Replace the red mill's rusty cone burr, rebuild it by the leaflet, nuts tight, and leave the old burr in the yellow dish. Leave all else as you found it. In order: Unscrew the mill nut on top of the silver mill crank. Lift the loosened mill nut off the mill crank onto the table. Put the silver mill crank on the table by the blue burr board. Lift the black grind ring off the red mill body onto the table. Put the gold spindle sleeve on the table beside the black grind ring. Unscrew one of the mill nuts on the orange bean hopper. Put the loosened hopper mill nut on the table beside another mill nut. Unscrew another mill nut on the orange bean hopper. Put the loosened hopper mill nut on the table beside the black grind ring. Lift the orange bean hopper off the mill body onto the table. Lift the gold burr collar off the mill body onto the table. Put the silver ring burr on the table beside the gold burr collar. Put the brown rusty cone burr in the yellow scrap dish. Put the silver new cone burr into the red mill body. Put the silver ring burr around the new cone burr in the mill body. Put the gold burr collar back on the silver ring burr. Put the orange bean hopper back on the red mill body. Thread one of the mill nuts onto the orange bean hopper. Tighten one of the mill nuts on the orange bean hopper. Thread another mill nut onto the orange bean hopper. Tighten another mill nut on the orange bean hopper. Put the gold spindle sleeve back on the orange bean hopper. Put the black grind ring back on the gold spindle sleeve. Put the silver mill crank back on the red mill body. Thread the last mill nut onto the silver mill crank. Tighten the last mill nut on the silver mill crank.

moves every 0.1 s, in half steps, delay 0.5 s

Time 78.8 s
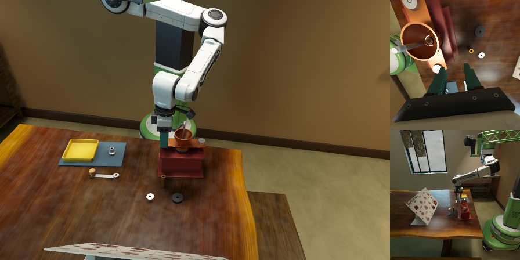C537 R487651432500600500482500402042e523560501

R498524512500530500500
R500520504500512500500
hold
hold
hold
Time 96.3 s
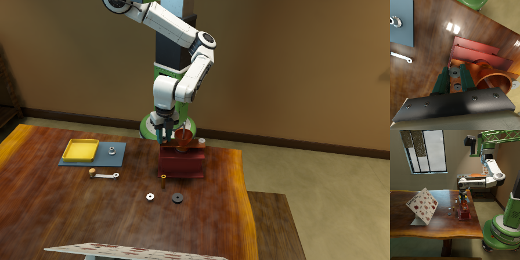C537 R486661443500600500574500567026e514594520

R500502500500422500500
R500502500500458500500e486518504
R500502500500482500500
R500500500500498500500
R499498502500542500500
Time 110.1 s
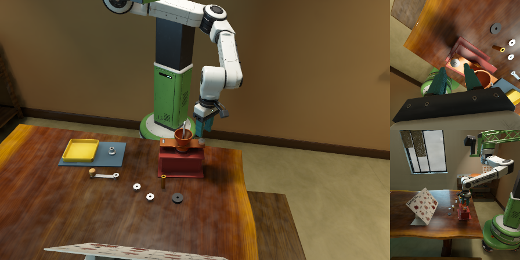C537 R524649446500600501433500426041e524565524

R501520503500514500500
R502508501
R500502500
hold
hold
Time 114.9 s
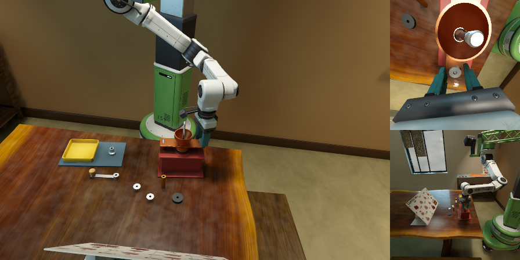C537 R524662446500600500480500598040e512598528

R500498500502614501500
R500498500500616500500
R499500502500616500500e514470496
R500500500500616500500
R500500500500614500500
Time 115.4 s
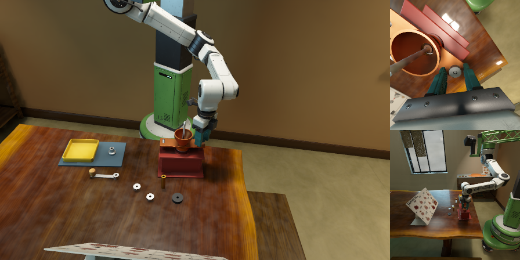C537 R524662446500600500575500566040e516590527

R500500500500614500500e510474494
R500498500500616500500
R500498500500616500500
R499498502500616500500e507476495
R500500500500614500500
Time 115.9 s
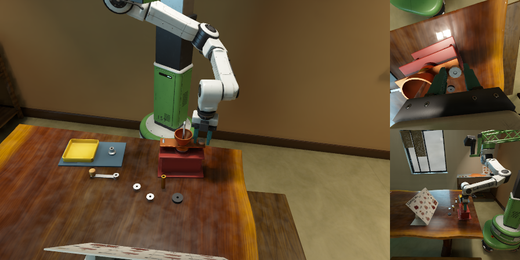C537 R524662446500600500595500469040e520582526

R500500500500614500500
R500500500500616500500
R500498500500616500500e507476492
R500500500500608500482
R500500500500574500500
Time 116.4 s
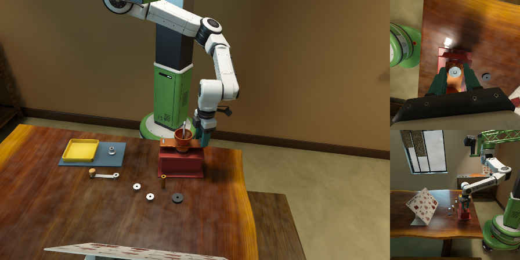C537 R524662446501600500521500402040e522576524

R499500502500538500500
R500498500
hold
hold
hold
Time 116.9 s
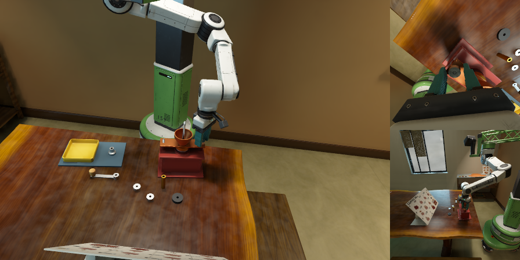C537 R524662446500600500430500429040e523572522

hold
R500498500500454500500
R500498500499408502500e497512505
R500498500499388502500
R500498500500388500500
R500498500500386500500
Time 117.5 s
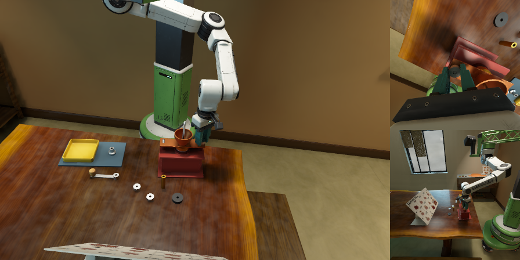C537 R524662446500600500423500436026e523571522

R500498500500386500500e494516506
R500498500500386500500
R500498500500386500500
R500498500500386500500e493520508
R500498500500386500500
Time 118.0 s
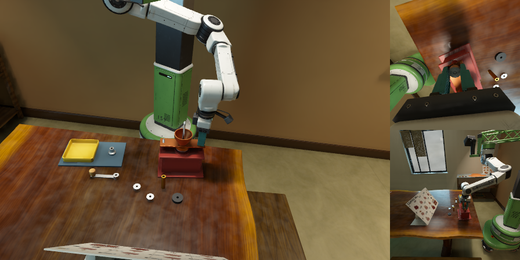C537 R524662446500600500506500400026e522576524

R500498500500386500500
R500498500500384500500e490524506
R500498500500384500500
R500498500500386500500
R500498500500386500500e487528506
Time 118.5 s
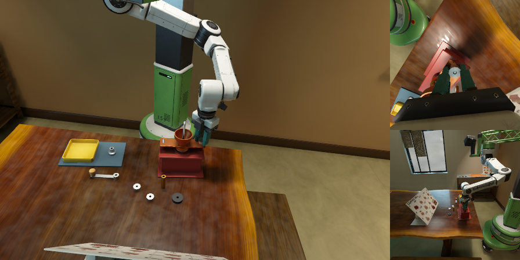C537 R524662446500600500588500453026e520581525

R499498502500386500500
R499498502500386500500e485530505
R499498502500386500500
R500498500500386500500e485530503
R500498500500386500500
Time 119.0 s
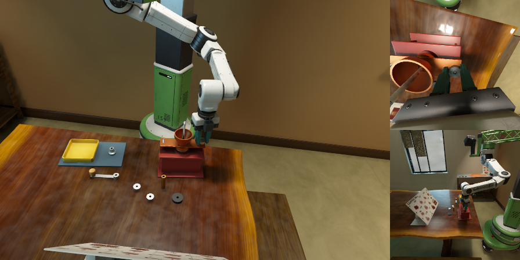C537 R524662446500600500585500552026e517589527

R500498500500386500500
R500498500500386500500e478534502
R500498500498386499500
R500498500498392499513e478532499
R500498500500422500500
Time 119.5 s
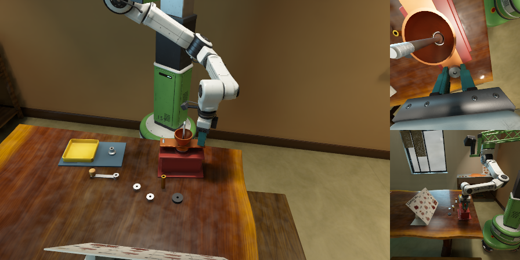C537 R524662446500600500499500600026e513597527

R500498500500458500500
R500498500500480500500
R500498500500498500500
R498500499500542500500
R498502499500588500500e521470507
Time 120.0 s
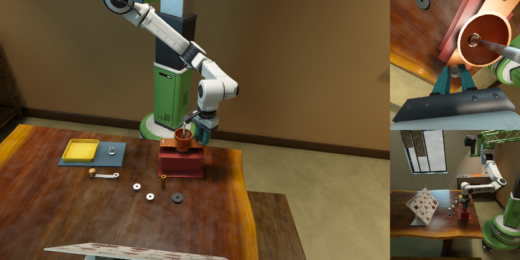C537 R524661446500600500419500559026e507605527

R500500500500610500500
R499500502500616500500
R499498502499616502500e523462504
R500498500499616502500
R500498500500614500500
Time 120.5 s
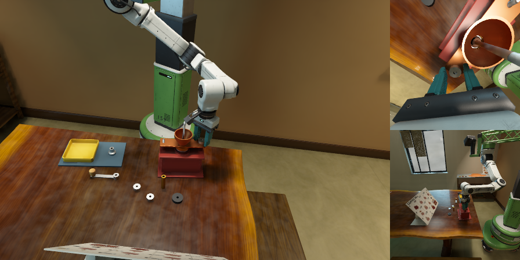C537 R524661446500600500434500575039e508603527

R498500499500614500500e518464497
R500500500500616500500
R502500501500616500500
R500500500500616500500e516466496
R500498500500614500500
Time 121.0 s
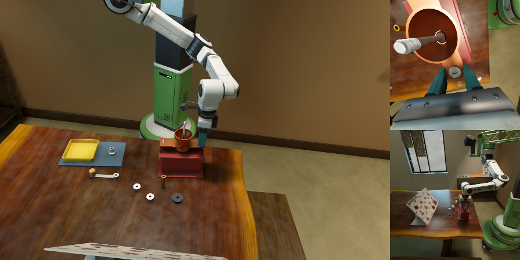C537 R524661446500600500532500595039e514594528

R500498500500614500500
R500500500500616500500
R500500500500616500500e510472494
R499500502500616500500
R500498500500614500500
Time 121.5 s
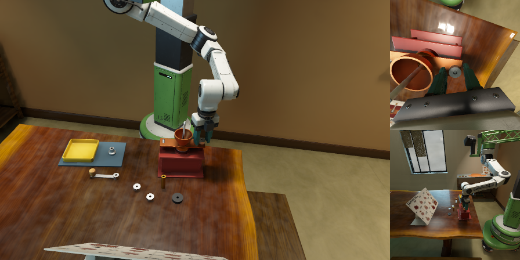C537 R524661446500600500598500521039e518585526

R500498500500614500500
R500498500500616500500e509474492
R500500500500616500500
R500500500500616500500
R500498500500614500500
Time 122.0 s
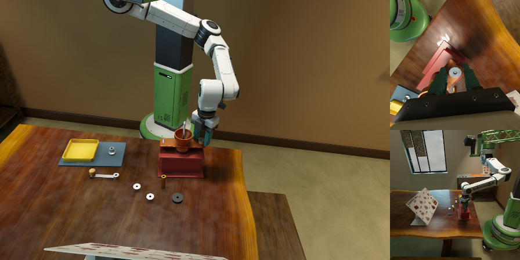C537 R524661446500600500567500426039e521579525

R499498502500614500500e506478494
R498500499500608500483
R500500500500576500500
R500500500500538500500
hold
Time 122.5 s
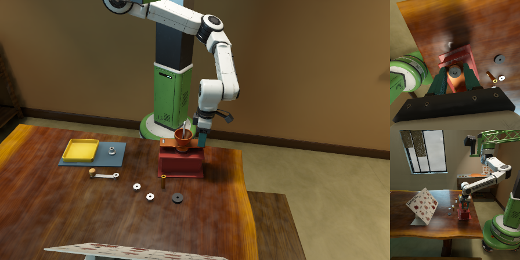C537 R524661446500600500470500405039e522574523

hold
R500500500500500500500
hold
hold
R500500500499500502495
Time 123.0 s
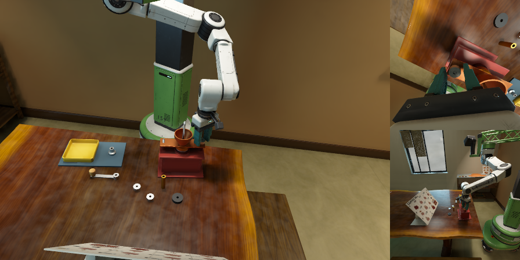C537 R524661446500600500423500436033e523571522

hold
R500500500500500500500
hold
hold
hold
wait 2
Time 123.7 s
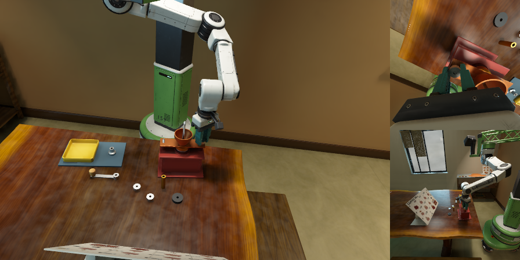C537 R524661446500600500423500436026e523571522

hold
R500500500500454500500
R500500500500408500500e497510505
R500500500500388500500
R500500500500386500500
R500500500500386500500e494520506
R500500500500386500500
R500500500500386500500e494518506
R500500500500386500500
R500500500500386500500
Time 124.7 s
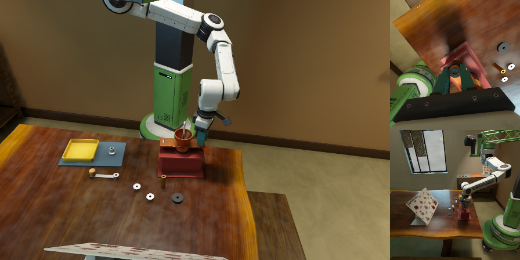C537 R524661446500600500485500401026e522574523

R500500500500386500500e493522505
R500500500500384500500
R500500500500386500500
R500500500500386500500e490524506
R500500500500386500500
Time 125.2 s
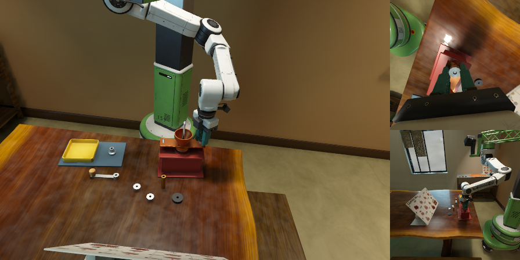C537 R524661446500600500577500436026e520580525

R500500500500386500500
R500500500500386500500e485530505
R500500500500386500500
R500500500500384500500e485530503
R500500500500384500500
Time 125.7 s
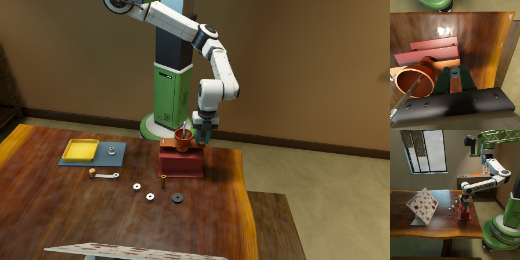C537 R524661446500600500594500533026e518586527

R500500500500386500500
R500500500500386500500e481534501
R500500500500386500500
R500500500500386500500
R500500500500392500513e478534499
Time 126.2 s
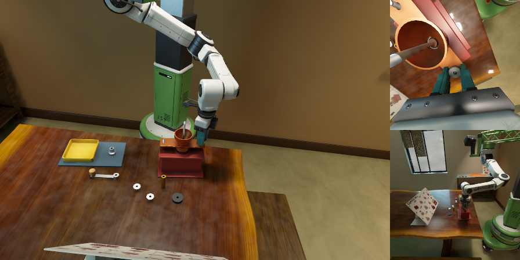C537 R524661446500600500519500598026e514594527

R500500500500424500500
R500500500500458500500
R500500500500480500500
R497500501500498500500
R500500500500542500500
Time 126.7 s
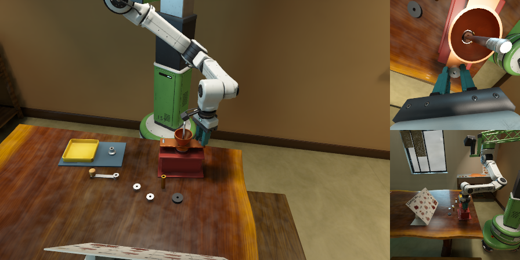C537 R524661446500600500427500568026e508604527

R500500500500588500500e520468505
R500500500500610500500
R499500502500614500500e525460505
R500500500499616502500
R500498500500616500500
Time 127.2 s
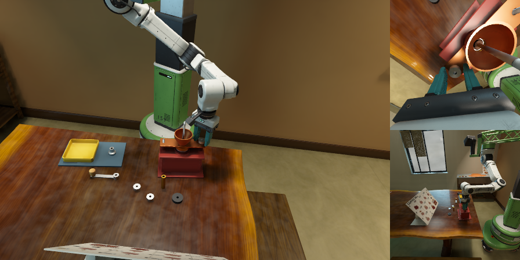C537 R524661446500600500421500561039e507605527

R500498500500616500500e521462500
R500498500500616500500
R500500500500614500500
R498500499500614500500e516468493
R500500500500616500500
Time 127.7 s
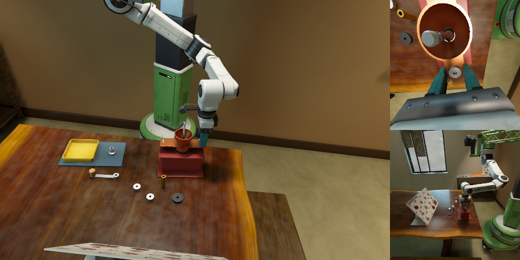C537 R524661446500600500511500599039e513595528

R500498500500616500500
R499498502500614500500e512472495
R500500500500614500500
R500500500500616500500
R500500500500616500500e510472490
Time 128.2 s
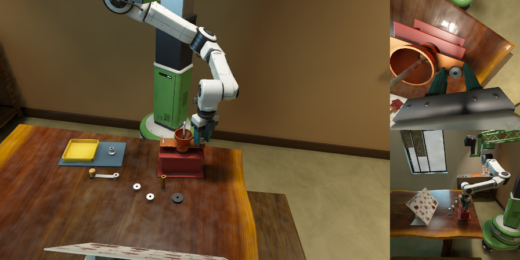C537 R524661446500600500592500540039e518586527

R499498502500616500500
R500498500500616500500
R500500500500614500500
R500500500500614500500e507478492
R500500500500616500500
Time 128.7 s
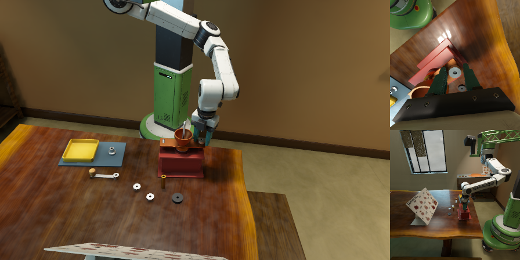C537 R524662446500600500581500441039e520580525

R500498500500616500500
R500498500500616500500
R500498500500608500481e505482496
R500500500500574500500
R500500500500536500500
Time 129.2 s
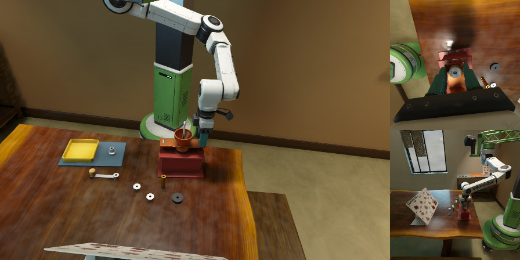C537 R524661446500600500490500401039e522574523

R500500500500512500500
R500500500500504500500
hold
hold
hold
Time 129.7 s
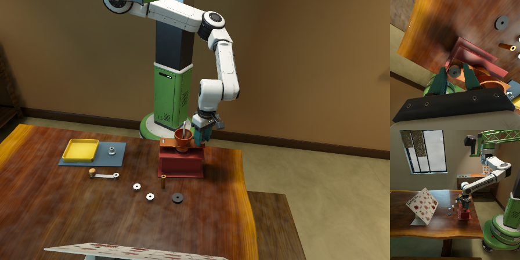C537 R524661446500600500424500435036e523571522

R500500500500500500495
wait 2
R500500500500454500500
R500500500500408500500e497510505
R500498500500388500500
R500498500500388500500
R498500499500388500500e495516509
R498500499500386500500
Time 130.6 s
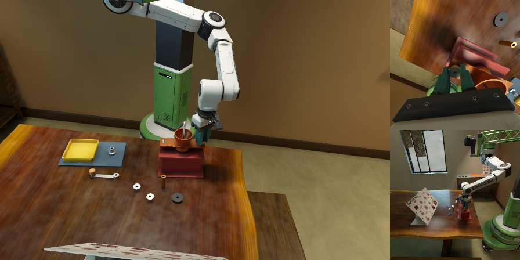C537 R524661446500600500431500428025e523571522

R498500499500386500500
R500500500500386500500e493520508
R500500500500388500500
R500500500500388500500
R498500499500386500500e492522509
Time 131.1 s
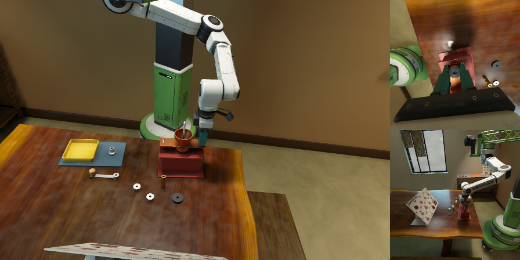C537 R524661446500600500525500403025e522576524

R498500499500386500500
R498500499500386500500
R500500500500388500500e490524506
R500500500500388500500
R500500500500386500500
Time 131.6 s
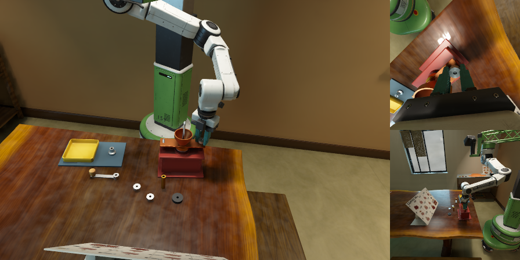C537 R524661446500600500596500471025e520581526

R500498500498386499500
R500498500498386499500e485528505
R500498500500386500500
R500498500500388500500
R500498500500388500500e481534501
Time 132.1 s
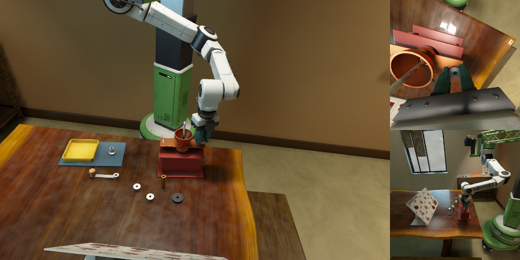C537 R524661446500600500575500566025e517589527

R500498500500386500500
R499498502500386500500e480532498
R499498502500388500500
R500498500500388500500
R500500500500394500500e478534494
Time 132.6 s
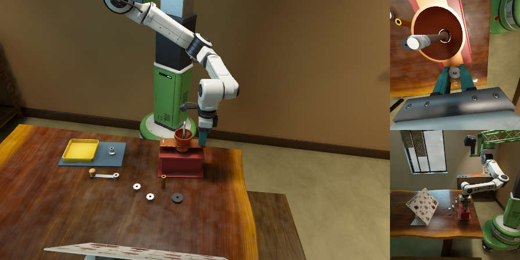C537 R524661446500600500482500598025e512597528

R500500500500426500500
R500498500500464500500
R500498500500488500500
hold
hold
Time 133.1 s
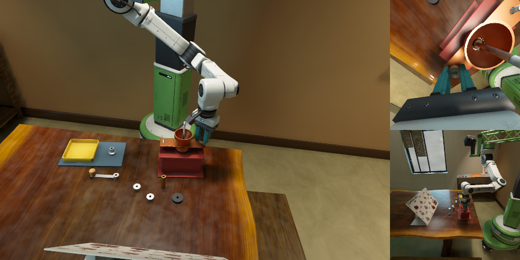C537 R524661446500600500407500538025e506606527

R498476499
R499456493500508500500
R499458474501532498500
R495478456500560500500e531462462
R493494443500588500500e531458453
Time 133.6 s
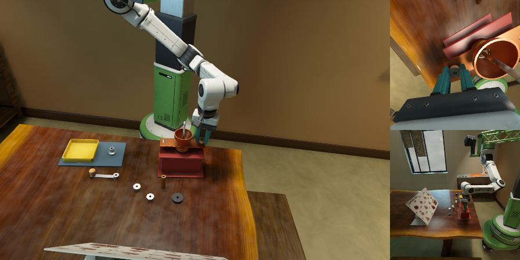C537 R524661446500600500402500522025e505608527

R495504440500604500500e525460448
R494510437500612500500e520464445
R495512440500614500500e517466443
R495514440499614502500e511470444
R494518441499614502500e505476443
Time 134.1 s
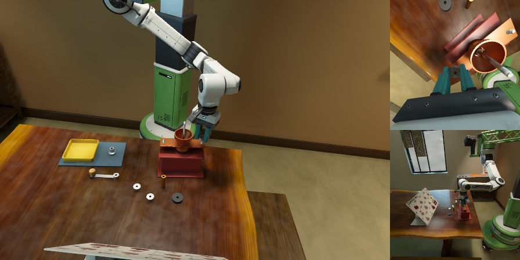C537 R523654438500600500418500558025e511600520

R496526447498614499500e499484444
R495536451498614499500e495488449
R498544460498612499500e493494452
R497552468500614500500e489500459
R498556480500614500500e488508468
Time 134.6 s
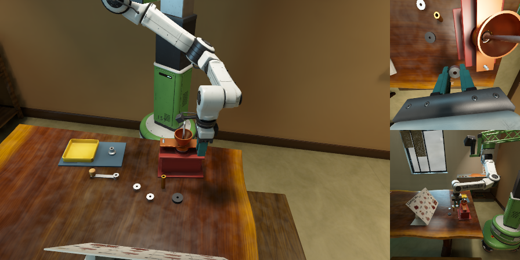C537 R521657422499600501507499600025e515592504

R498558487500614500500e487510474
R501560494498614499500e488512481
R499562497498614499500e487512483
R500568500500608500500
R500570500500596500500
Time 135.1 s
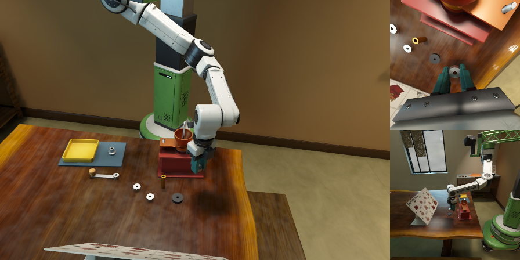C537 R520670412500600501589500546025e512591492

R499564502500562500500
R499552502498526499500
R500538500
R500524500500500500517
hold
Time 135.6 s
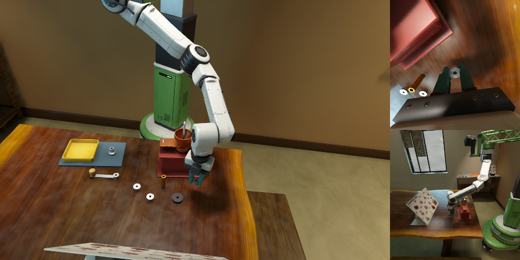C537 R521687411500600501588501452025e507596486

hold
R500500500
hold
hold
hold
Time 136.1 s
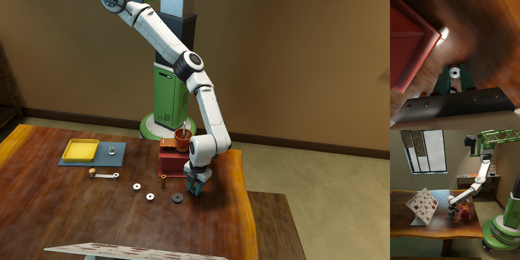C537 R520696411500600501582500442025e503600483

hold
R500474500
R500446500500500500512
R500416504500492500500e538460533
R494402510500482500524e542452540
R491392520500474500500e542452547
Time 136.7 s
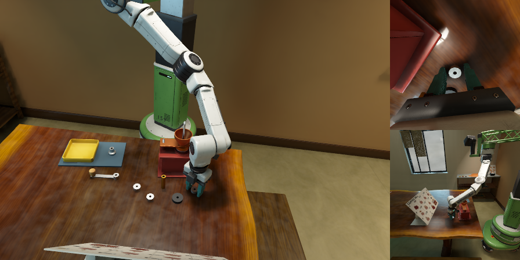C537 R520696411500600501582500443042e503600483

R486394529500470500535e538456551
R481398537501466503500e533460556
R477400544501466503530e527462557
R474404554502466501500e524464562
R470410561502466501500e520468566
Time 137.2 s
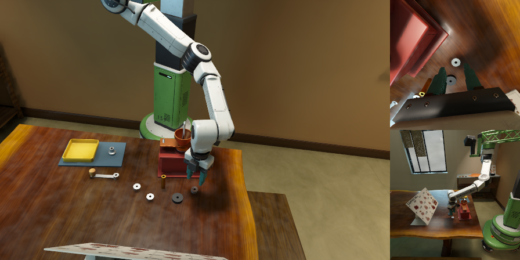C537 R519675413501600500588499452049e513590492

R467414566501466503500e515472566
R467416566501466503500e513468565
R468420565502468501500e509474561
R471426559502472501500e506476554
R477450549502480501500e503484543
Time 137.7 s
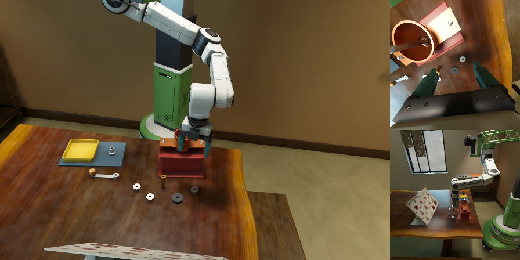C537 R514650426501600500598499480088e520581508

R482476536502488501500
R488504521502494501500
R495520509
R499518502
hold
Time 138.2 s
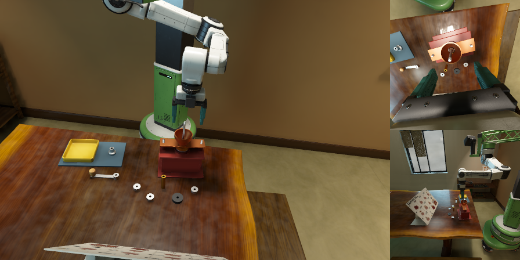C537 R506631441500600500600500505088e522574523

hold
R499500502
hold
hold
hold
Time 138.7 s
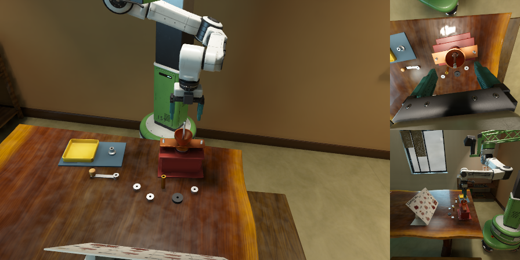C537 R505633444500600500600500508088e522576525

R500522500
R500548500
R500566500
R500570500
R499568502e489530503
R500560500498500499476e490524501
R500542500
R500524500
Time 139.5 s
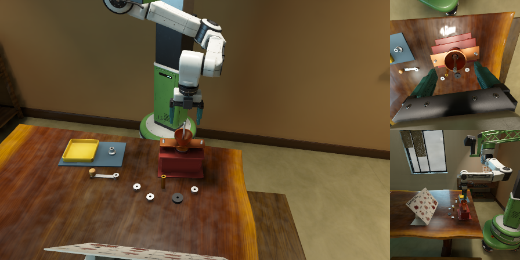C537 R505641444500600501600500508088e520580525

hold
hold
hold
hold
hold
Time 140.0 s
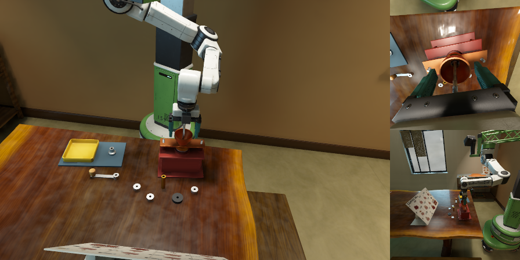C537 R505655444500600500600500508082e518587526

R499500502500500500491
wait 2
R500476500
R500452500
R500432500
R500422500
R500418500
R500420500e514458496
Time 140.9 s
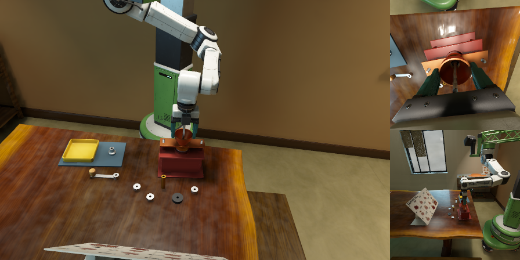C537 R505655445500600500600500508071e518586526

R500422500e514456496
R504422498e513454494
R514430492500506500500e510460490
R529442482500514500500e510460483
R553470468500530500500e508472474
